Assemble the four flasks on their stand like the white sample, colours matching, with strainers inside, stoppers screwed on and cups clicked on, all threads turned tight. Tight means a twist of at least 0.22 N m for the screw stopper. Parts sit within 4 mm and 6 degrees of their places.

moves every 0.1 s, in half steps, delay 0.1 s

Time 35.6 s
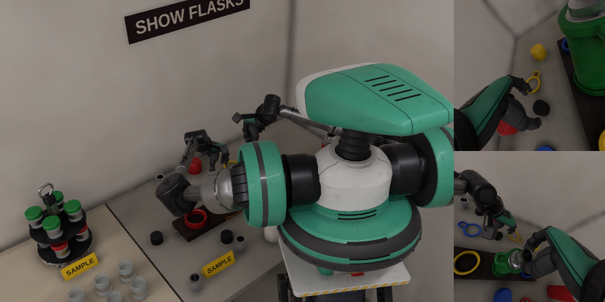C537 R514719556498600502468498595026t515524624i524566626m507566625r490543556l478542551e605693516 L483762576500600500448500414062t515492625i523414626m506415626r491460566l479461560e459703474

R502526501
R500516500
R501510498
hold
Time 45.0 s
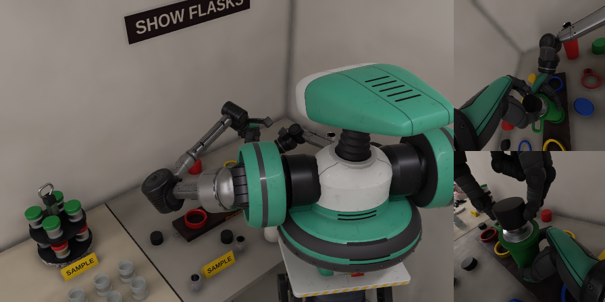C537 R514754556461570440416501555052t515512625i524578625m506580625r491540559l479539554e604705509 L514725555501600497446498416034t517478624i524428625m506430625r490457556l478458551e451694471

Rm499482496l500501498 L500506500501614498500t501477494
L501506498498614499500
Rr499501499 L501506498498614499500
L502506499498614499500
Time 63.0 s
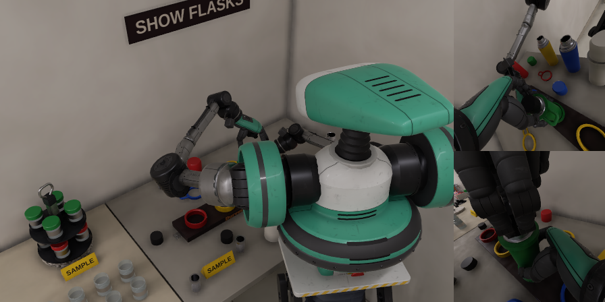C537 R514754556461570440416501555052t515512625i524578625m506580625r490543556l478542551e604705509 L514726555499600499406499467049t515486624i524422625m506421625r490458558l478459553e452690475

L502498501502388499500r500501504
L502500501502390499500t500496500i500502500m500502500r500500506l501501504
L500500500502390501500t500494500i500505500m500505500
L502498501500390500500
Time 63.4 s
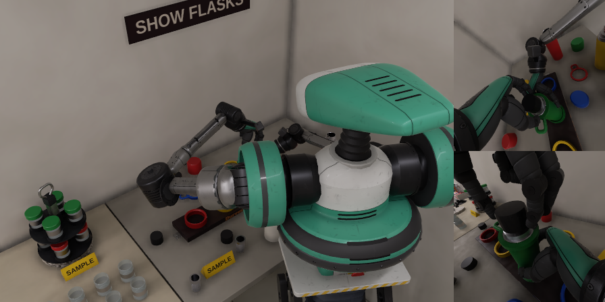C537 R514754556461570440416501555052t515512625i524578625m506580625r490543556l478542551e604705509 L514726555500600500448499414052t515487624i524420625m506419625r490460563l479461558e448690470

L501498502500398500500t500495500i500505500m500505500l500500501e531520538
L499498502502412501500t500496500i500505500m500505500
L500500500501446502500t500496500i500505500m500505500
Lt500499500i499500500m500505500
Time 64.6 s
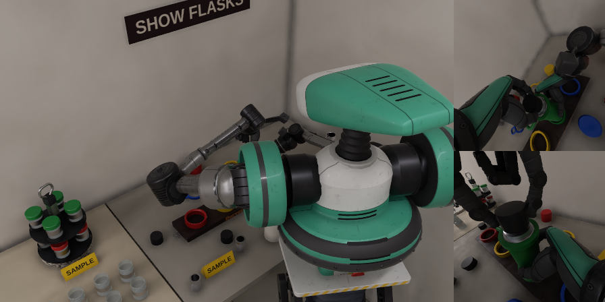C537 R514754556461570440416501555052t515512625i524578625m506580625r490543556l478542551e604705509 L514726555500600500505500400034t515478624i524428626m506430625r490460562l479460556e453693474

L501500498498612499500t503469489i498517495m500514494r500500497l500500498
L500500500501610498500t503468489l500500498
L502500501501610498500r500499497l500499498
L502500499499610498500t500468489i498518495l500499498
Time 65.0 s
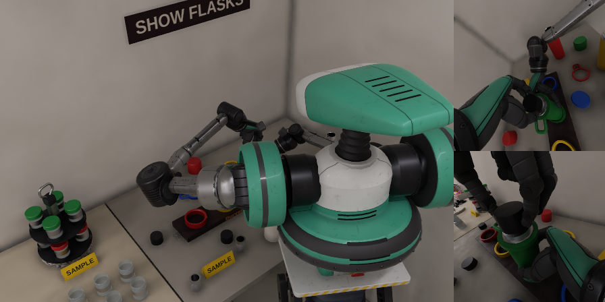C537 R514754556461570440416500555052t515512625i524578625m506580625r490543556l478542551e604706509 L514726555499600500436499423033t517477624i524428625m506430624r491460559l479460554e448689470

Rt499536490i498484497m500485497 L502500499499580498500
L502500499501538498500t492468489i499520495m500511496r499499499l500499499
Lt488469489l500499499
Rt496537491i499486498
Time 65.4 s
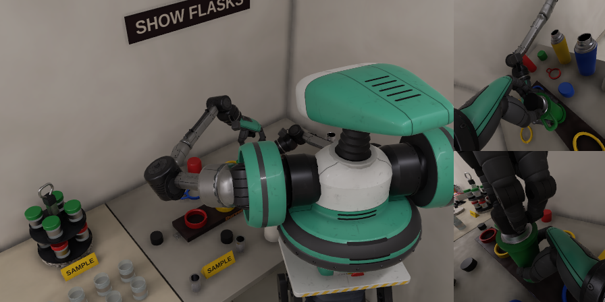C537 R514755556460570440417500556051t518511625i523576625m506578624r490543556l478542551e605706508 L514726555500600500406501467032t525477624i523427625m504433624r490459557l478459551e453690477

Rt498532493i499488498m500488498 Lt488473491i499517496m501509497r500499500
R503498503498498499500t498514499i500495500m500495500 Lt495489498i499507499m501504499
Rt500499500i500501500m500500501 Lt501500500i499500500m501500500r500501500
R501498502499498498500t500499500i500501500m500501500 L503500497499504502500t501501500i500499500m500499500r500501500
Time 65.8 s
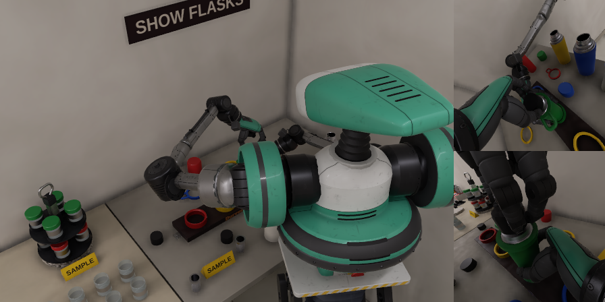C537 R514755556460570440417500556052t518510625i523577625m506578625r490543556l478542551e605707508 L514726555501600501406501467032t525477624i524427626m504432624r490458556l478458551e453690477

Rt500499500i500502500m500502500 Lt500502500i500498500m500498500
Rt500499500i500502500 Lt499502500i500498500m500497500
R502498501t499496500i500505500m500505500r500499501l500500501 L500500500500502500500t499505500i500496500m500495500r500500501l500501501
R504490507t498493499i500510500m500510500r500498504l501498503 Lt494510500i500491500m501488500r500501504l500502504
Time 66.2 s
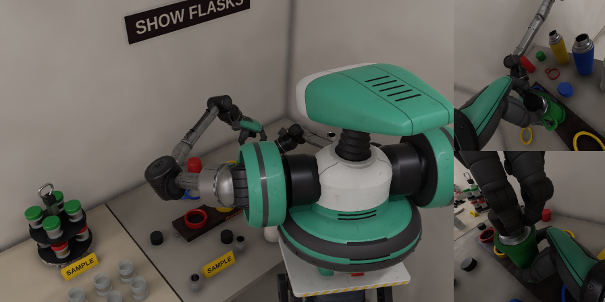C537 R514755556461570440417501555057t518507625i524579625m506580625r490543556l478542551e604706508 L514726555500600500405500468037t526479624i523424626m504430624r490459556l478458551e453690477

R510480515499498502500t497491499i500513500m500514500l501497504 Lt492510500m502487500l500501503
R519464528t498495500i500510500m500509500r500498506l500499504 Lt492507500i500496499r500501506l501501505
R525450538r500500504l500499502 Lt495501500i500501500m501499501r500500505l501501504
R525434538t499501500i500502500r500500504l500500502 L500490500t497503500i500498500m500497501l501501504
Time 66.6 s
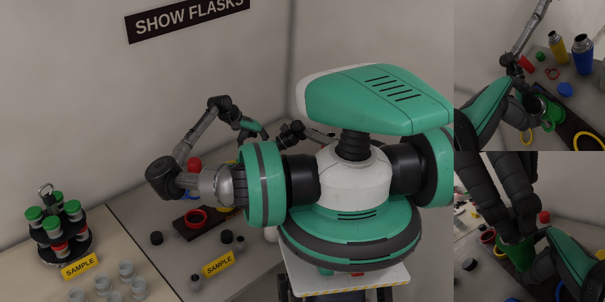C537 R516751559461569439416501555078t516499624i524592625m506593625r490541560l478540555e604703510 L514726555500600500405500469058t518489624i523416626m506417624r490460561l478460555e453690477

R521424531t499501500r500500502 L500478500500498500500t498503500r500500502
R516422519503500497500i500501500r500500502l500500503 L500460500m500497500r500500502l500500502
R512424509507500496500r500500502l501500502 L500450500
R515440504512500495500 L500450500
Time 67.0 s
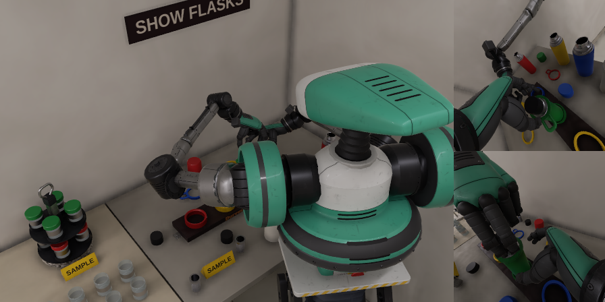C537 R520736566461570440416501555079t515500624i524594625m506594625r490541564l478539557e607698514 L514722555500600500405500468063t515492624i523414626m506414625r490460565l479461559e453689478

R520456503515500492500r500499501l501500501e539488511 L501460498e498480508
R528466505520500487500 L500476500
R533466509526500482500 L500490500
R537466510530500481500
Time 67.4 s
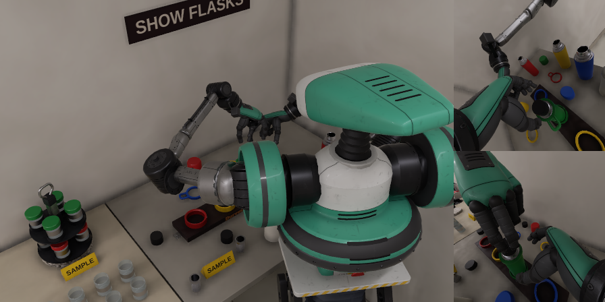C537 R526725568467580450417500555079t515500624i524594625m506594625r490540566l479539559e618695517 L514714555500600500405500468064t515492624i523414626m506414625r490460566l479461560e452685479

R539466511531500479500
R541466511531500479500
R539466509531500479500
R539468509532500480500
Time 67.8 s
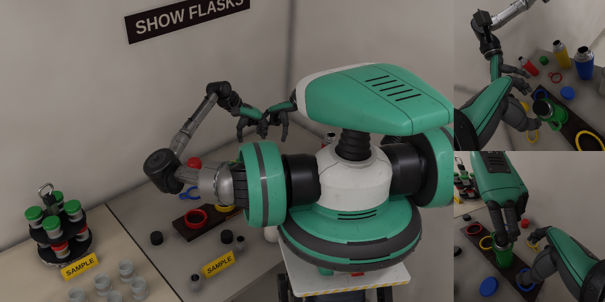C537 R533719571478592467417500555079t515500624i524594625m506594625r490540566l479539559e624692518 L514713555500600500405500468064t515492624i523414626m506414625r490460566l479461560e452685479

R539468511532500480500
R537470510528500481500
R531474507526500482500
R524480504520500487500
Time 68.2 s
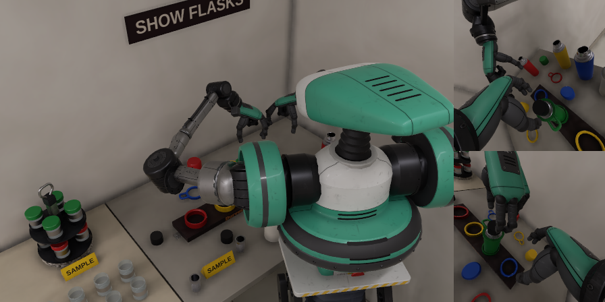C537 R543713574494599491417500556079t515500624i524594625m506594625r490540566l479539559e633686518 L514714555500600500405500468064t515492624i523414626m506414625r490460566l479461560e452685479

R517486505515500492500
R510492503508498494500
R504496501
hold
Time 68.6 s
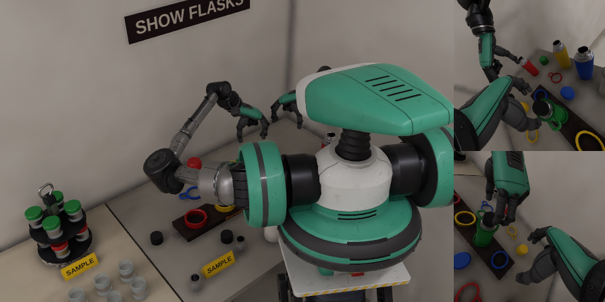C537 R546710575500600501417500555079t515500624i524594625m506594625r490540566l479539559e635685519 L514714555500600500405500468064t515492624i523414626m506414625r490460566l479461560e452685479

hold
hold
Re509478505
Re519456507
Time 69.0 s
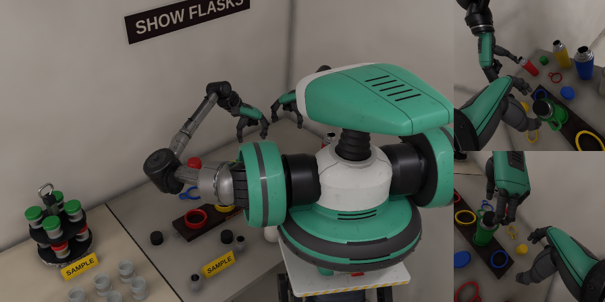C537 R546710575500600500417500555079t515500624i524594625m506594625r490540566l479539559e635685519 L514714555500600500405500468064t515492624i523414626m506414625r490460566l479461560e452685479

Re521444508
Re517444507
Re513444506
Re512444503
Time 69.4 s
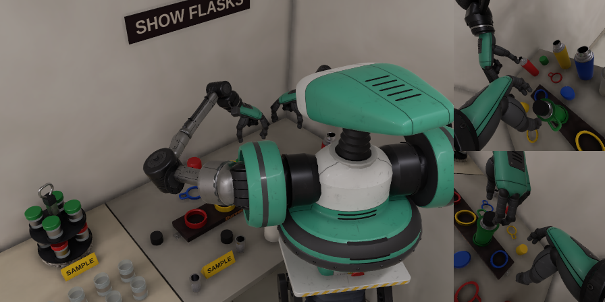C537 R546710575500600501417500555079t515500624i524594625m506594625r490540566l479539559e638674520 L514714555500600500405500468064t515492624i523414626m506414625r490460566l479461560e452685479

R500500500e508446502
Re502464501
hold
hold
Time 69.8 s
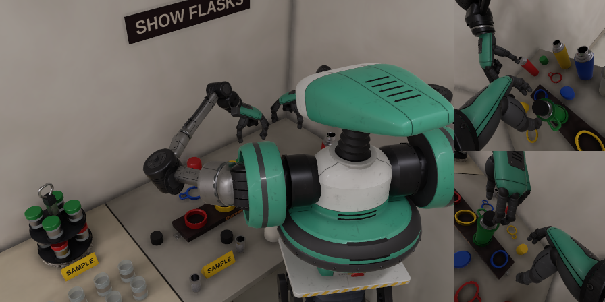C537 R546710575500600501417499555079t515500624i524594625m506594625r490540566l479539559e640664520 L514713555500600500405500468064t515492624i523414626m506414625r490460566l479461560e452685479

hold
hold
L491498502500494500500t500503500i500497500m500498500
L481500501500488500500t500508500i500492500m500492500
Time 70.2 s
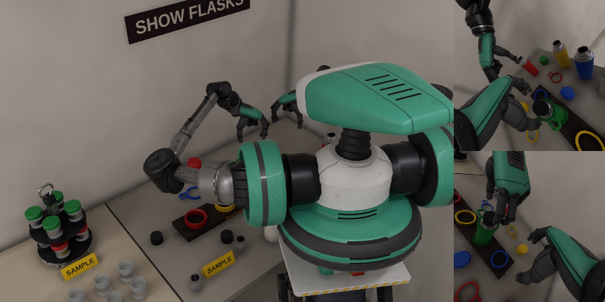C537 R546710575500600500417500555079t515500624i524594625m506594625r490540566l479539559e640664520 L514714555500600500405500468064t515493624i523414626m506414625r490460566l479461560e452685479

L469502500500482500500t500511500i500489500m500489500
R501498496t500503500i500497500m500497500 L458502501500478500500
R503498482500496500500t500509500i500492500m500491500 L449504503500472500500
R505496466500490500500t500502500i500499500m500499500 L441508503500466500500
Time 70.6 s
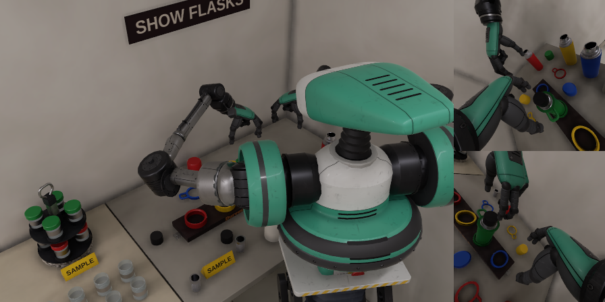C537 R546710574500600501416500555076t515501624i524592625m506592625r490540566l479539559e640664520 L507714556500600500411500455085t515503624i524403626m506403625r490460566l479461560e449684475

R509494444500480500500t500510500i500495500m500495500r500500499l500500499 L437518502500464500500
R511494422500472500500t500502500i500498500r500501500l500500501 L435532501500464500500
R514498402498466499500t500504500i500496500m500495500e547500482 L435554503500464500500
R516500390498462499500t500503500i500495500m500495500r500500501l500500501e547500480 L435570503500464500500
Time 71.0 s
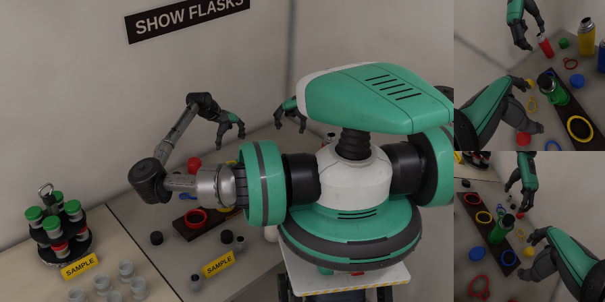C537 R548709561500600501409499541063t515509624i524587625m506586625r490540566l479539559e646665518 L494719556500600500425500434086t515504624i524403626m506403625r490460566l479461560e444683466

R515508384498460499500t500509500i500496500r500500499l500500499e541506480 L435582503500464500500
R515512384498460499500t501521498i499490500m500491499r500500497l500500497e541510478 L435582503500464500500
R515524384498460499500t500501500i500499500m500499500r499500500l501500500e532514480 L435584503500462500500
R517530386498460499500t500494500r500500501e530514481 L435584503500462500500
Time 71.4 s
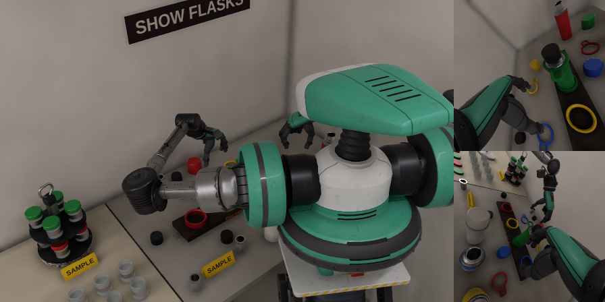C537 R551711538500600501401500515042t515522624i523579626m506579625r490540564l478539558e655666514 L480736557501600499445500417086t515504624i523403626m506403625r490460566l479461560e442684459

R513534398498464499500 L435584503502464501500
R512536412498470499500m500502500 L437584503500466500500
R507532436498478499500t500498500 L445574504500468500500
R506528456498484499500 L453566504499474502500
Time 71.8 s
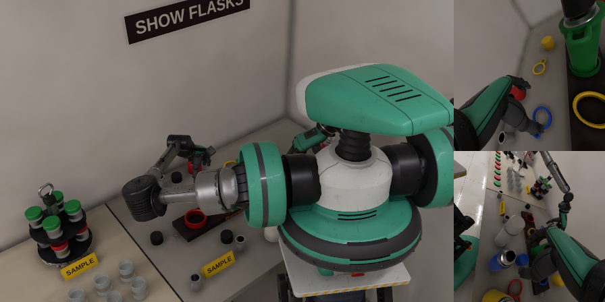C537 R553718518500600501400500491055t515512624i523582625m506582625r490540566l479539560e660669511 L467753558501600499468500405086t515504624i523403626m506403625r490460566l479461560e441687455

R504518478 L466552501501480502500
R502506492 L479538501501488502500
L492520500500494500500
L498506501500498500500
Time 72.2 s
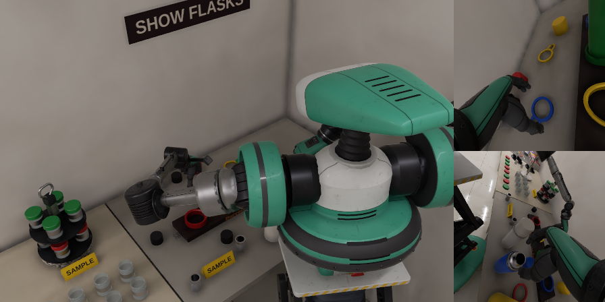C537 R554721514500600500401500486055t515512624i523582625m506582625r490540566l479539560e661671510 L460764558501600499480500402086t515504624i523403626m506403625r490460566l479461560e443691455

L500500500
hold
R500502500
R500510500
R500520500500498500500t500503500i500497500m500497500
